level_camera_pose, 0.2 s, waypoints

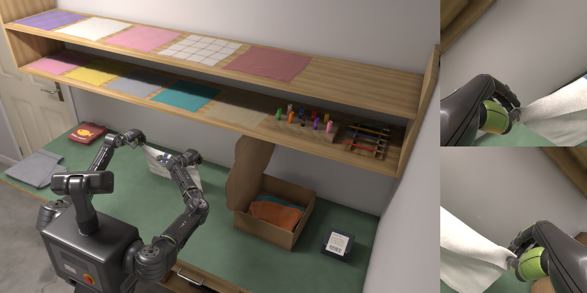R -133 1161 1489, 22 89 40, 37 -46 81, 2, tips 16 43 122, 21 60 125, 4 59 125, -13 54 122, -28 57 109. L -414 1148 1640, 23 88 41, -41 47 -78, 0, tips 16 -44 121, 21 -61 125, 4 -58 125, -13 -54 122, -28 -56 109. Base. Camera 1384, 0 58 82, 100 0 0
R467790622522589540537454581002t500500500i500500500m500500500r500500500l500500500 L397787660523588541459547422000t500500500i500500500m500500500r500500500l500500500 B500500500

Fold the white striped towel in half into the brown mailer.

R463802615522589540538455581000t501511495i499490497m500497498l500499500 L393799654522589540459545421000t500489495i499512496m500503499r500498500
